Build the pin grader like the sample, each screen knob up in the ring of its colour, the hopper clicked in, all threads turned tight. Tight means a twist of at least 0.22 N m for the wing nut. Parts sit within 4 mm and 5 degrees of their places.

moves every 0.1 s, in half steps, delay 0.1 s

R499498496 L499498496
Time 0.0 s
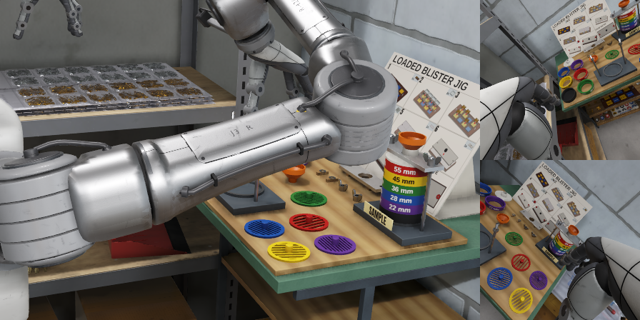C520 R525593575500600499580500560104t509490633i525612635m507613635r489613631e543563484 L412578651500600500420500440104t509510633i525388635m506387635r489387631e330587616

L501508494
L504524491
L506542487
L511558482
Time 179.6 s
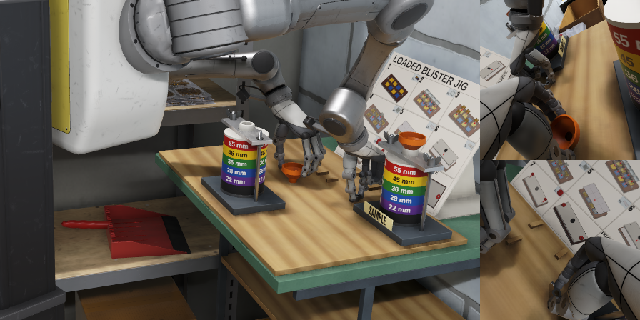C520 R578658653500600500572500570005t516534634i517564636m507547581r489543571e570540581 L544653676500600500419500559050t513483634i525416636m507416636r489417631e439598676

Rt503527489i505473487m500500496r500500497 Lt501485498i499508499m500505499r500505500
Rt505539480i508463477 Lt503467492i499516496m499510497r500503500
Rt505539480i508464478m500500497r500500497 Lt505455485i498524493m499513496
Rt505539480i508463478m500500497r500500497 Lt504458486m499514496
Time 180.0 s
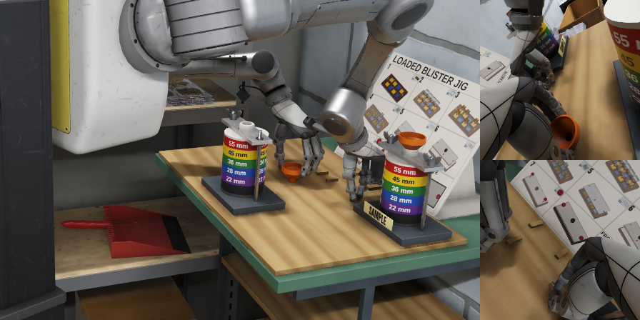C520 R578658653500600500572500570001t516537634i517561635m507548577r489544569e570540581 L544653676500600500419500559047t513480634i525418636m506417635r489423631e439598676

R494490497t505539480m500500497r500500497 L496490497t504458486i498527493m500516496r500502500
R489476494500502498500t505539480m500500497r500500497 L492474499500498500500t504459486
R477462490500506498500t505538481m500500497r500501497 L484456501500496500500t504459486
R462450485500512500500t505538481m500500497r500501497 L473440503500492500500t504459486
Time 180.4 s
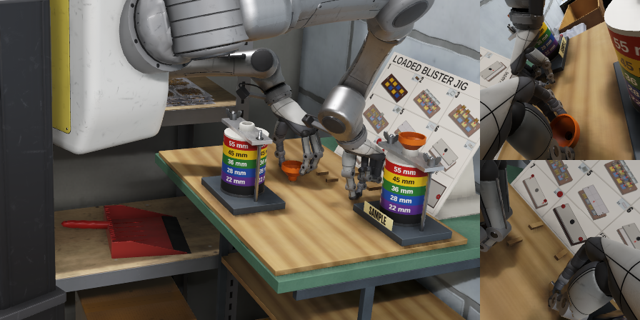C520 R577656653500600500572500569001t516537634i517561635m507548574r489544565e570538581 L543651676500600500419500558046t514479634i526418636m506417635r489424631e438597677

R447444480500522500500t505538481m500500497r500501497 L462428507500486500500t504459486
R437440476500530500500t505538480m500500497r500501497 L454416508500480500500t504459486
R433440476498532500500t505538480m500500497 L449410511500476502500t504459486
R435442476498534500500t505538481m500501497r500501499 L447408511500476502500t504459486
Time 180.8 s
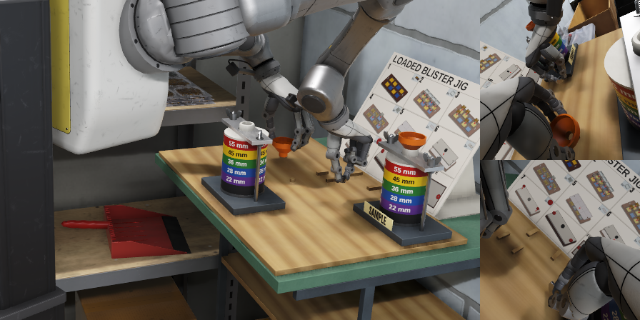C520 R566643649500600501583499555001t516537634i517561635m507548570r489545561e567526582 L534633678500600501412500548046t514479634i527418636m507417636r489425631e426593683

R439446477498536502500t505538481r500501499 L447410511498476500500t504459486
R441450477498536502500t505538481 L447412511498478500500t504459486
R441448477498536500500t505538481 L452420509500482502500t504459486
R441448477498536500500t505538481e465470524 L458432507500488502500t504459486i496527493
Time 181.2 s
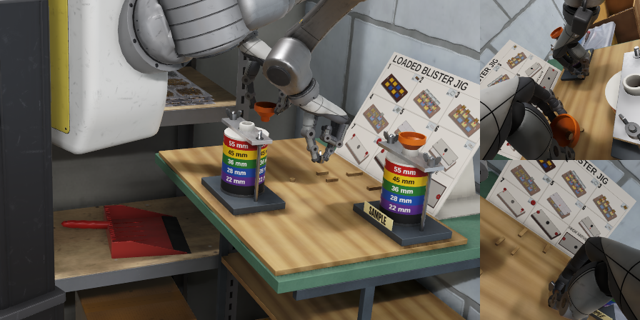C520 R554633645500600501594500535001t516537633i517561635m507549568r489546560e563520585 L524616681501600500406501533046t514479634i527418636m507417636r489425631e416588687

R439448477500536502500t505538481 L467450504500494502500t504459486
R435446476500534502500t505538481 L477472502t504459486
R433444476498534500500t504538481 L486490501t504459486
R432442473498532500500t504538481 L494498499500500500500t504459486
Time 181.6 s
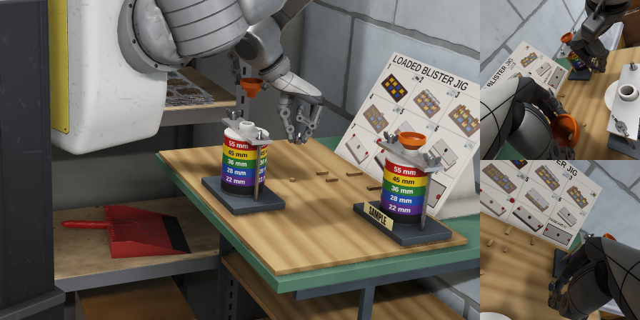C520 R539620640500600501600500506001t516537633i517561635m507549568r489546560e555512590 L516606682500600500404500528046t514479634i525418636m506417636r489425631e410582690

R432444473498526502500t504538481 Lt504459486
R440454475498516502500t504538481 Lt504459486
R453468479498508502500t504538481 Lt504459486
R468486486t504538481 Lt504459486
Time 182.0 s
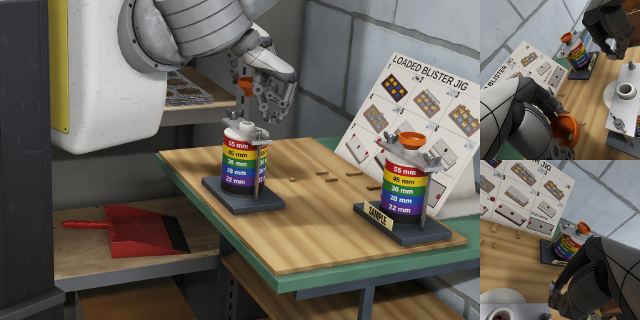C520 R527610635500600500600500491001t516537633i517561635m507549567r489546560e550507592 L516606683500600500404500528046t514479634i525418636m506417636r489425631e409583690

R481498492t504538481 Lt504459486
R493502495500500500500t504538481 Lt504459486
Rt504538481 Lt504459486
Rt504538481 Lt504459486
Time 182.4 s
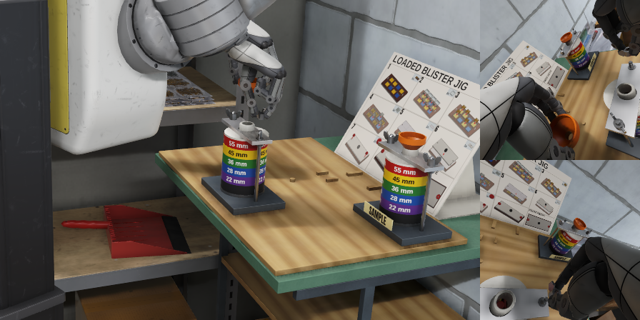C520 R522609634500600500599500489001t516537633i517561635m507549567r489546560e548506594 L516606683500600500404500528046t514479634i525418636m506417636r489425631e410583690

Rt504538481 Lt504459486
R498502498500502500500t504538481 Lt504459486
R500508498500506498500t504538481 Lt504459486
R501518496500506498500t504538481 Lt504459486
R501524496t504538481 Lt504459486
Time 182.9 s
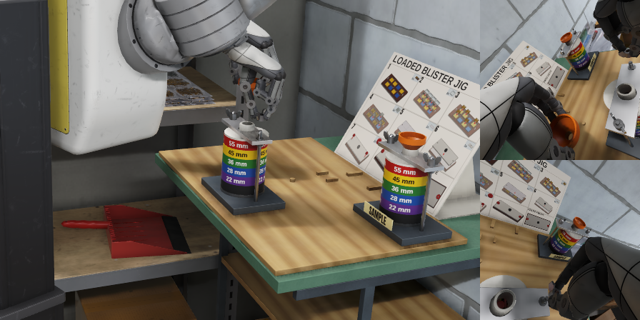C520 R522610634501600500599499487001t516537633i517561635m507549567r489546560e547508595 L516606683500600500404500528046t514479634i525418636m506417636r489425631e410583690

R501522496t504538481 Lt504459486
R501514496t504538481 L501496496t503459486
R501508496t504538481 Lt503459486
R499504496t504538481 Lt503459486
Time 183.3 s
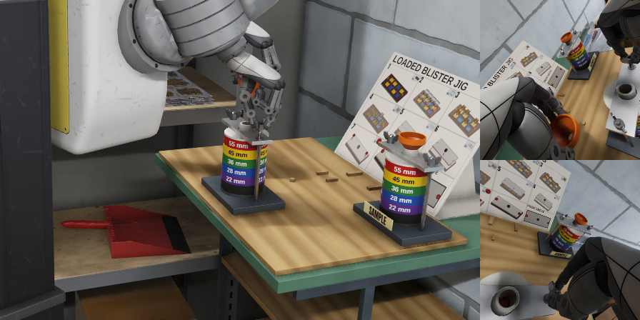C520 R522615634501600500599499486001t516537633i517561635m507549567r489546560e547511596 L516606683500600500404500528046t514480634i525418636m506417636r489425631e410582690

R498506498t504538481 Lt503459486
R500508498t504538481 Lt503459486
R500508498t504538481 Lt503459486
R499508496t504538481 Lt503459486
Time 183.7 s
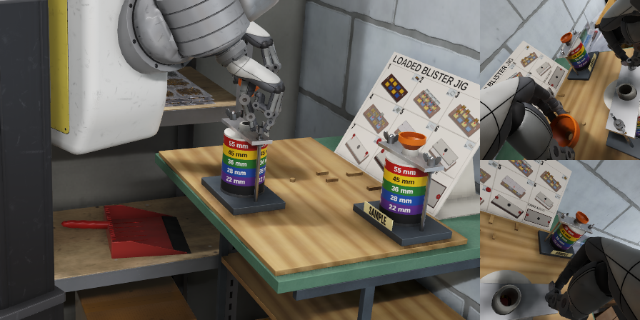C520 R522617634501600500599499486001t516537633i517561635m507549567r489546560e547512597 L516606683500600500404500528046t514480634i525418636m506417636r489425631e410582690

R499506496t504538481 Lt503459486
Rt504538481 Lt503459486
Rt504538481 Lt503459486
Rt504538481 Lt503459486
Rt504538481 Lt503459486
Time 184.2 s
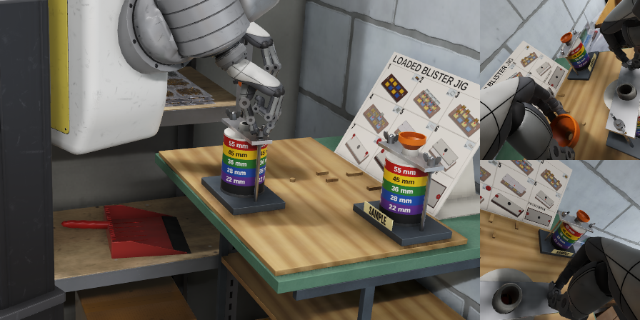C520 R522618634501600500599499486002t516537634i518561635m507549567r489546560e547513597 L516606683500600500404500528046t514480634i525418636m506417636r489425631e410582690

Rt502522492i504477490 Lt503459486
Rt500502499i500498499 Lt503459486
Rt500499500i499500500 Lt503459486
Ri499500500 Lt503459486
Rt500499500i500500499 Lt503459486
Lt503459486
Rt500496499i500503499 Lt503459486
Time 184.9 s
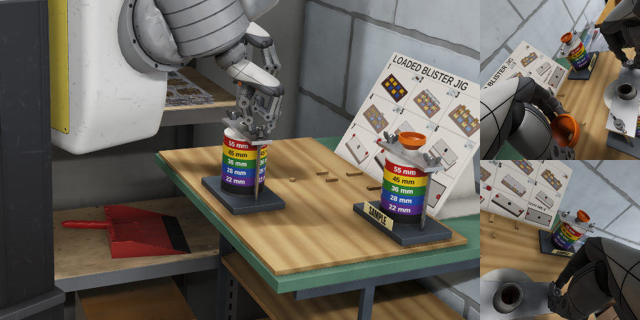C520 R522618634501600500599499486005t516535634i517564635m507549567r489546560e547513597 L516606683500600500404500528046t514480634i525418636m506417636r489425631e410582690

Rt499493500i499508500m500499505r500498505 Lt503459486
Rt498491501i499514500m500499504r500497507 Lt503459486
Rt498492501i499511500m499499508r500498509 Lt503459486
Ri500505500m499500504r500499506 Lt503459486
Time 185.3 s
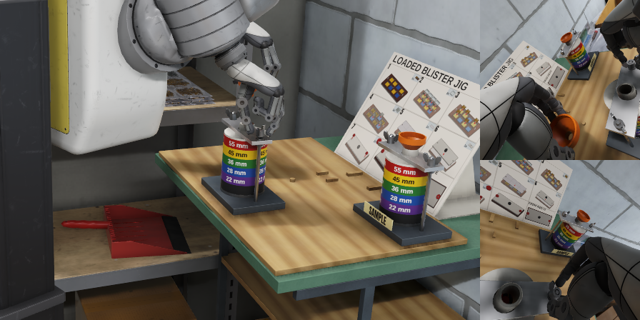C520 R522618634501600500599499486015t515529634i516572635m507548571r489544564e547513597 L516606683500600500404500528046t514480634i525418636m506417636r489425631e410582690

Rt500498500m500500506r500500504 Lt503459486m501516496
Rm500500502r500500502 Lt502459486
Rm500500502 Lt502459486
Rm500500502 Lt502459485
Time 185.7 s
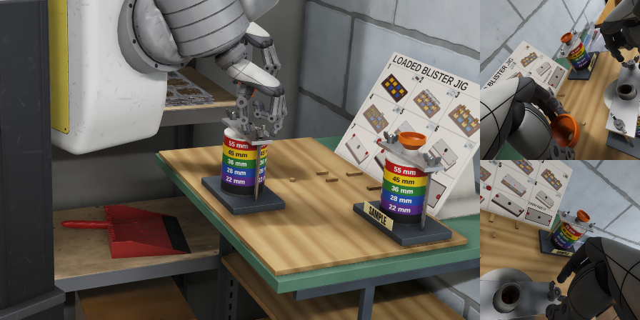C520 R522618634501600500599499486022t514524634i516577635m507547577r489543571e547513597 L516606683500600500404500528046t514480634i526418636m508417636r489425631e410582690

Lt502459485m499516495
Rm500500502 Lt502459485
R501496506m500500502 L498496500t502459486
R502494523500502502500 L494492509t502459486
R496494532 L488488520t502459486
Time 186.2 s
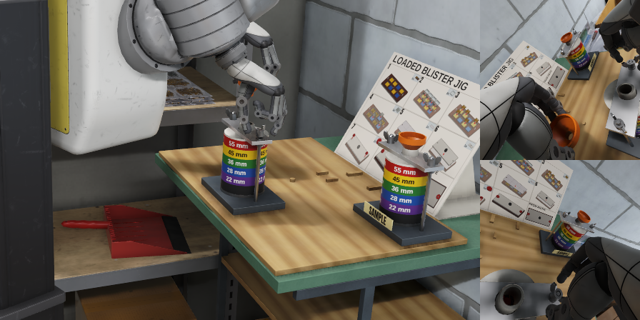C520 R522617636501600499599499486022t514524634i516577635m507547580r489543571e546513598 L515605684500600500404500528046t514479634i526418636m507417636r489425631e409582690

R484496530502500502500 L485490528t503459486
R471498523 L487496526t503459486
R465498514 L494506513t503459486
R467498502 L497508504t503459486
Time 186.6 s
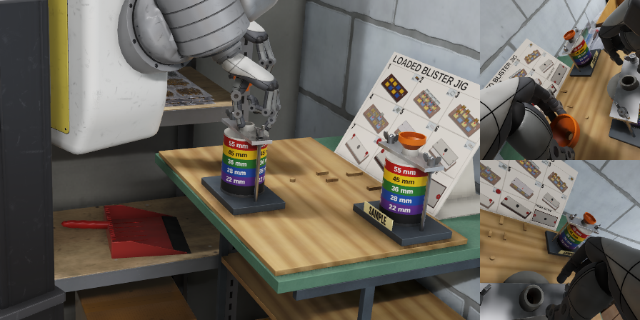C520 R517617642500600500599500485022t514524634i516577635m507547580r489543571e542515601 L513605689500600500404500528046t514479634i526418636m507417635r489425631e407581691

R476498486 L498504498t503459486
R492498476500498500500 Lt503459486
R514498480500492500500 L501498496t503459486
R527498485500488500500 Lt503459486
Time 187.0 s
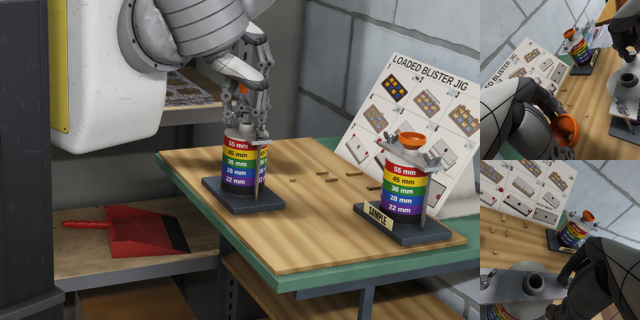C520 R514617640500600500599500487021t514524634i517576635m507547580r489543571e541515601 L513606689500600500404500528046t514479634i526418636m507417635r489425631e407581691

R530498479500488500500 Lt503459486
R521498471500488500500i499503501 Lt503459486
R510498465500488500500i499504501e513486486 Lt503459486
R499500463500488500500i499504501e503486492 Lt503459486
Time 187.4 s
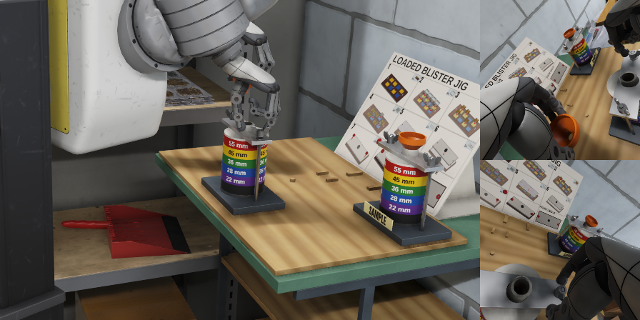C520 R520617636500600500600500497020t514524634i517575635m507547580r489543571e546512598 L513606689500600500404500528046t514479634i526418636m507417635r489425631e407581690

R488500465500488500500i499504501e498492498 Lt503459486
R479498470500488500500i499502500e493498503 Lt503459486
R471498481500488500500 Lt503459486
R469498494500488500500i499497499 Lt503459486
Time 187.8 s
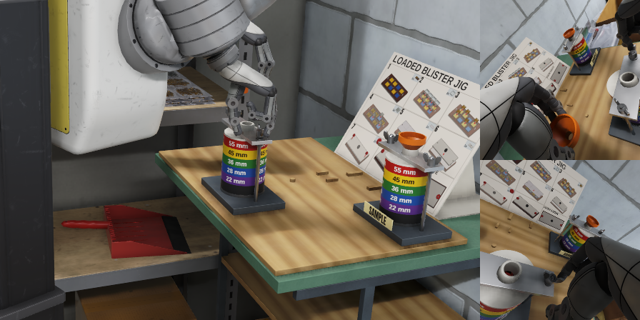C520 R516617629500600500600500507024t514524634i516583636m507547580r489543571e544509597 L513606689500600500404500528046t514479634i526418636m507417635r489425631e406581691

R471500505500488500500i500495499 Lt503459486
R477500514500488500500i500492499 Lt503459486
R486498524500488500500i501491499 Lt503459486
R497498530502486500500i502492499 Lt503459486
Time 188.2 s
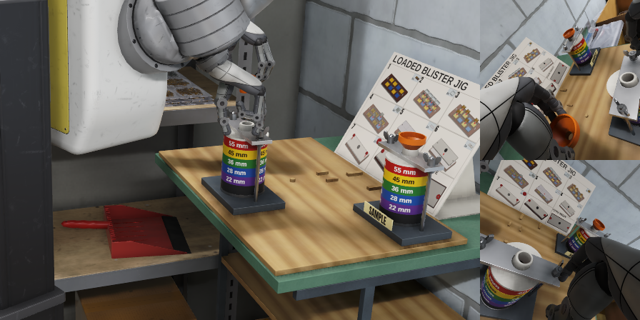C520 R511617632500600500599500516022t514524634i515579635m507547580r489543571e541510599 L513605689500600500404500528046t514479634i526418636m507417635r489425631e406581690

R509500530502486500500 Lt503459486
R520500522500486500500 Lt503459486
R531500510500486500500i500502501 Lt503459486
R533500496502488502500i500504501 Lt503459486
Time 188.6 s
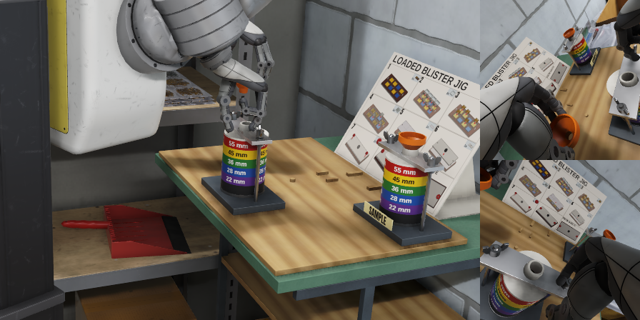C520 R515617637501600500597500526019t514524634i517571634m507547580r489543571e543509598 L513606690500600500404500528046t514479634i526418636m507417635r489425631e406581690

R531500483502488500500i500505501 Lt503459486
R525498474500488500500i499506501 Lt503459486
R516498466500488500500i499506501 Lt503459486
R505498462500488500500i498506501 Lt503459486
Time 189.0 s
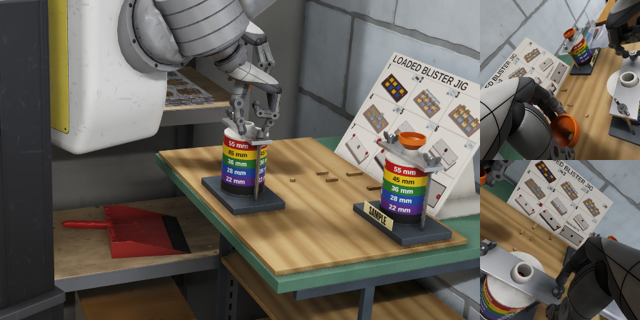C520 R520617634500600500594500534020t514524634i517574635m507547580r489543571e547507594 L513606689500600500404500528046t514479634i526418636m507417635r489425631e406581691

R493500462500488500500 Lt503459486
R483500469500488500500 Lt503459486
R476498477500488500500i499498500 Lt503459486
R470498488500488500500i500496499 Lt503459486
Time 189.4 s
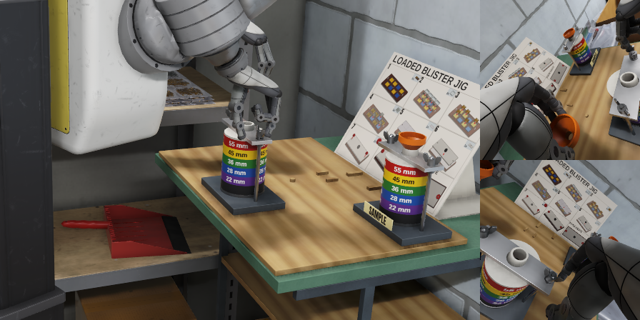C520 R517617627500600500590500544024t514524634i515583636m507547580r489543571e548505593 L513606689500600500404500528046t514479634i526418636m507417635r489425631e406581691

R469500503500488500500i500494499 Lt503459486
R474500511500486500500i501492499 Lt503459486
R482498523500486500500i502492499 Lt503459486
R492498531500486500500 Lt503459486
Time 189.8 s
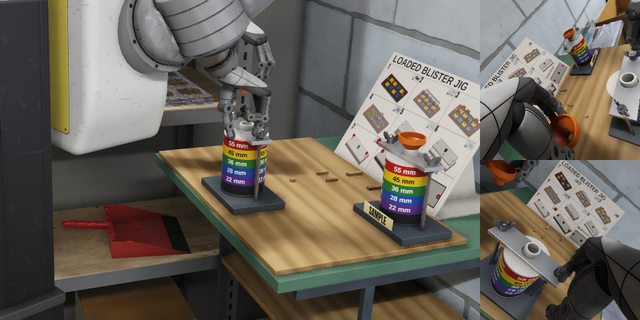C520 R513617628501600500586500551023t514524634i515579635m507547580r489543571e546506595 L513605689500600500404500528046t514479634i526418636m507417635r489425631e406581690

R505498529500486502500 Lt503459486
R518500524502486502500 Lt503459486
R530500514502488500500i500502501 Lt503459486
R535500500500488500500i500504501 Lt503459486
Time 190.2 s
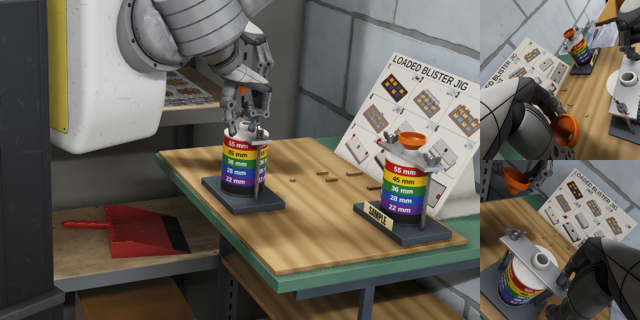C520 R515618634500600500580500560019t514524634i517571634m507547580r489543571e548505593 L513606690500600500404500528046t514479634i526418636m507417635r489425631e406581690

R532500490500488500500i500505501 Lt503459486
R528500479502488500500i499506501e523490476 Lt503459486
R522498469502488500500i499506501 Lt503459486
R511498463500488500500i498505501 Lt503459486
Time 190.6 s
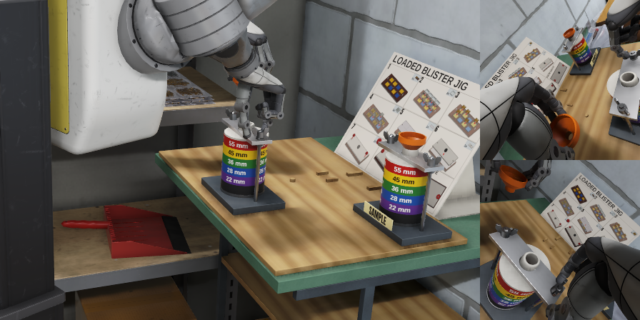C520 R521618632500600500575500567021t514524634i517576635m507547580r489543571e552504589 L513606690500600500404500528046t514479634i526418636m507417635r489425631e406581691

R499498461500488500500i499503500 Lt503459486
R488500467500488500500i499500500 Lt503459486
R478500476500488500500i499497499 Lt503459486
R472500485500488500500i500494499 Lt503459486
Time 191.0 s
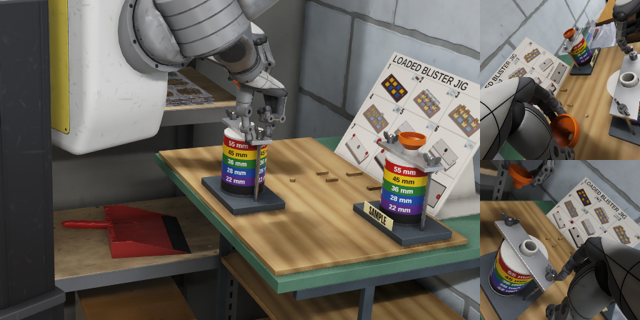C520 R519618625500600501567500574025t514524634i515584636m507547580r489543571e554502586 L513606689500600500404500528046t514479634i526418636m507417635r489425631e406581691

R470498497498488500500i500492499 Lt503459486
R472498507500488500500i501491499 Lt503459486
R476500522500486500500i502493499 Lt503459486
R487500528500486500500i501495499 Lt503459486
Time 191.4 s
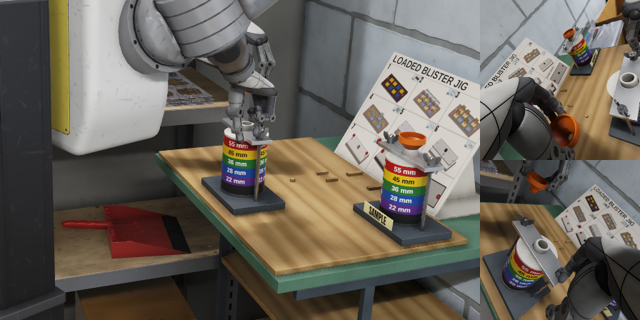C520 R515618626501600500561500580021t514524634i515576635m507547580r489543571e552502588 L513606689500600500404500528046t514479634i526418636m507417635r489425631e406581690

R499500530500486502500i501497500 Lt503459486
R514500525500486502500 Lt503459486
R528500515502486500500i500504501 Lt503459486
R534500504502488500500i500505501 Lt503459486
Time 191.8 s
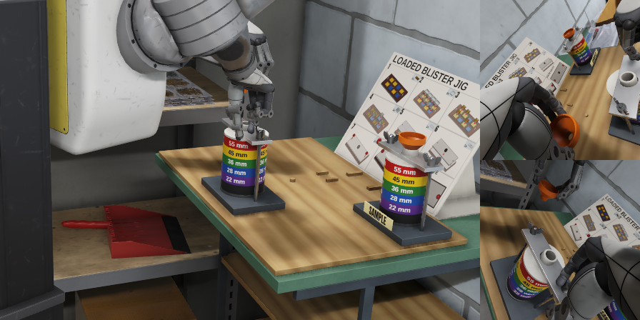C520 R517618632500600500552500586018t514524634i517571634m507547580r489543571e554501586 L513606690500600500404500528046t514479634i526418636m507417635r489425631e406581691

R534500494500488500500i500507501 Lt503459486
R531500483500488500500i499507501 Lt503459486
R525498474500488500500 Lt503459486
R516498466500488500500i498503501e519492475 Lt503459486
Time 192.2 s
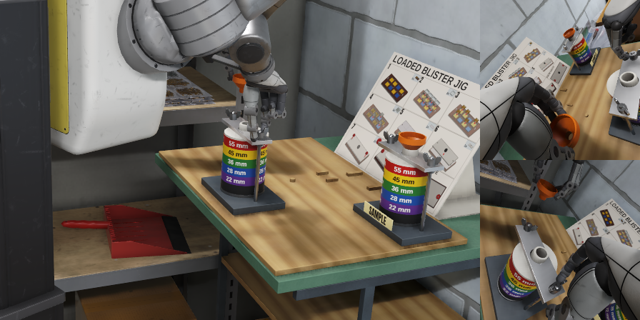C520 R523618630500600500543500590022t514524634i517579636m507547580r489543571e559500580 L513606690500600500404500528046t514479634i526418636m507417635r489425631e406581691

R505500462500488500500e513494482 Lt503459486
R492500466500488500500i499498500 Lt503459486
R481500472500488500500i500495499 Lt503459486m500517495
R475500481500488500500i500494499 Lt503459486
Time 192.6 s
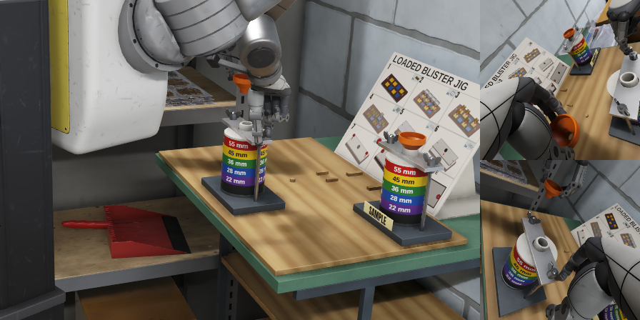C520 R522618624500600500535500594025t514524634i515583636m507547580r489543571e561499577 L513606689500600500404500528046t514479634i526418636m507417636r489425631e406581691

R471498493500488500500i501492499 Lt503459486
R467498504500490502500i502493499 Lt503459486
R468498519500494502500i502494499 Lt503459486
R479500527 Lt503459486
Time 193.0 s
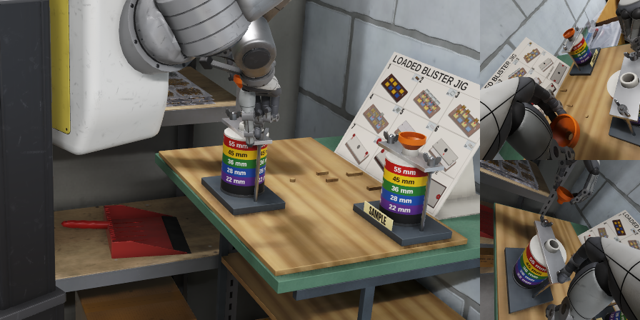C520 R517618625500600500529500596020t514524634i516574635m507547580r489543571e559500580 L513606689500600500404500528046t514480634i526418636m508417635r489425631e406581690

R494500531500498500500 Lt503459486
R509500528i500503501 Lt503459486
R521500520i500505501 Lt503459486
R525500511i499506501e503496494 Lt503459486
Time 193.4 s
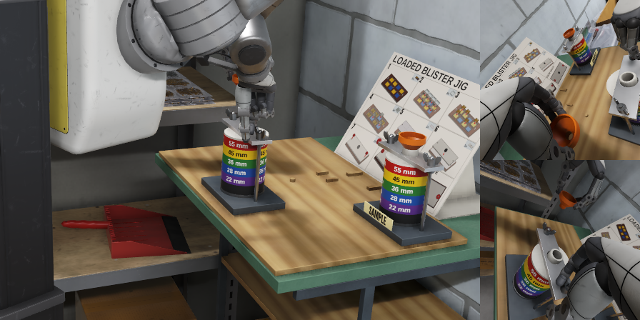C520 R518618631500600500528500596019t514524634i517572635m507547580r489543571e558500581 L513606689500600500404500528046t514480634i526418636m508417635r489425631e406581690

R522500502i499506501e503496492 Lt503459486
R517498495i499506501 Lt503459486
R513498494i498505501 Lt503459486
R509498494i498505500 Lt503459486
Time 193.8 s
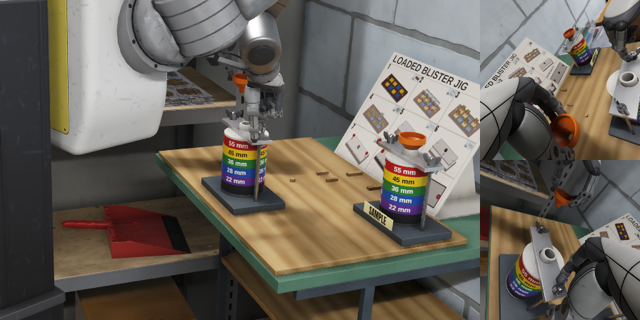C520 R521618632500600500528500596021t514524634i517576636m507547580r489543571e558499579 L513606689500600500404500528046t514480634i526418636m508417635r489425631e406581690

Lt503459486
Lt503459486
Ri499500500 Lt503459486
Lt503459486
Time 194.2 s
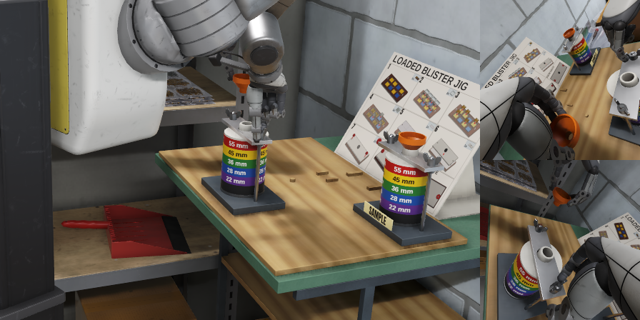C520 R522618631500600500528500596023t514524634i516580635m507547580r489543571e559499578 L513606689500600500404500528046t514480634i526418636m508417635r489425631e406581691

Ri499499500 Lt503459486
Ri500498500 Lt503459486
R502500500t500503500i500499500 Lt504459486
R503500509t501507500 Lt504459486
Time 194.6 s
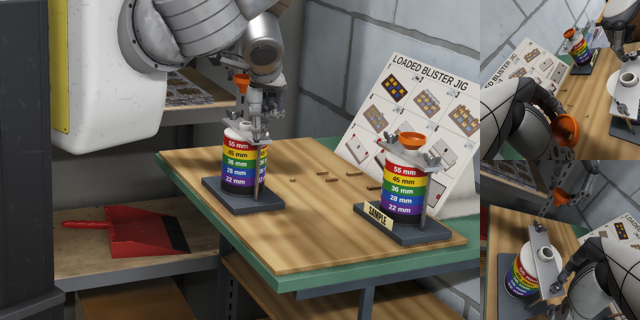C520 R522618632500600500528500596022t514525634i516579636m507547580r489543571e559499579 L513606689500600500404500528046t514480634i526418636m508417635r489425631e406581691

R502500513t501510500 Lt504459486
R501500508t500505499i501492499m500500499 Lt504459486
R499500504t502520493i504474493m500500497r500500498 Lt504459486
Rt500499500i500497500m499500500r500500501 Lt504459486
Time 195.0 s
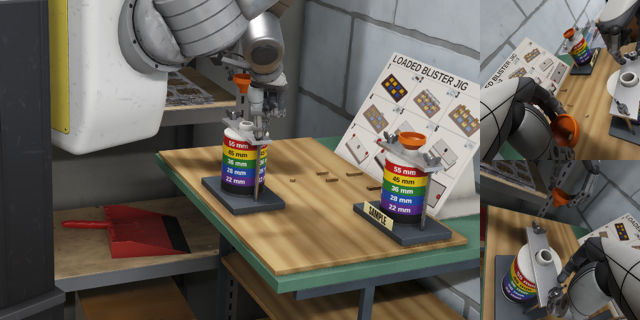C520 R522619634500600500528500596007t516535633i517570634m507547579r489543571e558499580 L513606689500600500404500528046t514480634i526418636m508417635r489425631e406581691

R500498498500512500500t499494501i499502501m500500501r500500501 Lt504459486
R500498498500532500500t500508498i500495499m500500501r500500501 Lt504459486
R498500498500546500500t503531487i505470487m500500497r500500497 Lt504459486
R498500498500550500500t507548474i509455473 Lt504459486
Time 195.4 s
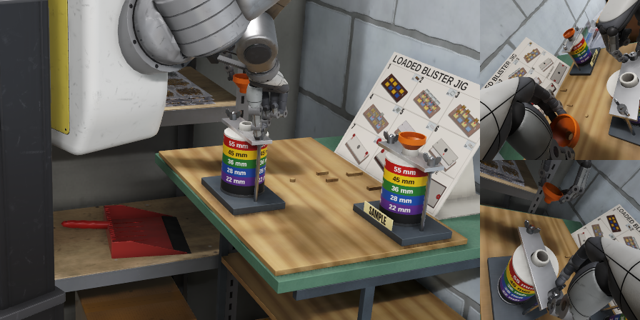C520 R523619634500600500547500588003t516536633i517563633m507547579r489543571e557501583 L513606689500600500404500528046t514480634i526418636m508417635r489425631e406581691

R498498498500550498500t507546473i509460475m500500497r500500497e476512532 Lt504459486
R498498498500552498500t507546473m500500497r500500497 Lt504459486
R500498498500552500500t506545474m500500497r500500497 Lt504459486
R500498500500552500500t505541476i508462477m500500497r500500497 Lt504459486
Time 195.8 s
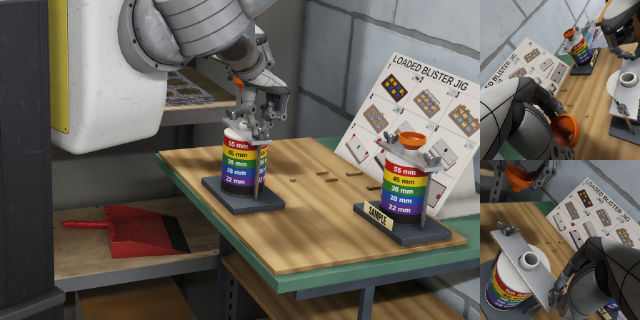C520 R522619634500600500573500568001t517538632i518563633m507547575r489543567e553503588 L513606689500600500404500528046t514480634i526418636m508417635r489425631e406581690

R500498500500552500500t504537481i507466481m500500497r500501497 Lt504459486
R500498500500552500500t503531485i505471486m500500497r500501497 Lt504459486
R502498500500552500500t502527488i504475489m500500497r500501497 Lt504459486
R500498498500552500500t502524490i503480491m500500497r500501497e484518520 Lt504459486
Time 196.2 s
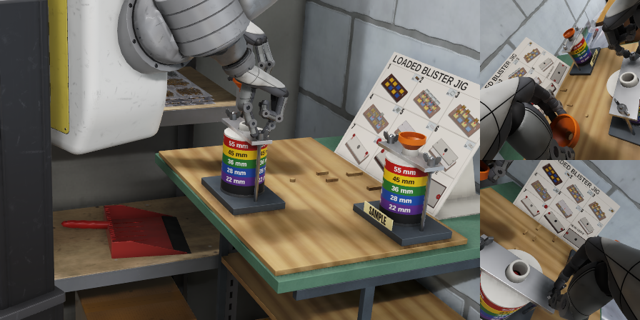C520 R522619634500600500595500531002t516537633i519562633m507548571r489544563e549508593 L513606689500600500404500528046t514480634i526418636m508417635r489425631e406581690

R500500500500552500500t502520492i502484493m500500497 Lt504459486
R500500500500552500500t501517494i501487495m500501497r500501499 Lt504459486
R500500500500552500500t501516495i501489496r500502499 Lt504459486
R500500500500552500500t502520493i501486494 Lt504459486
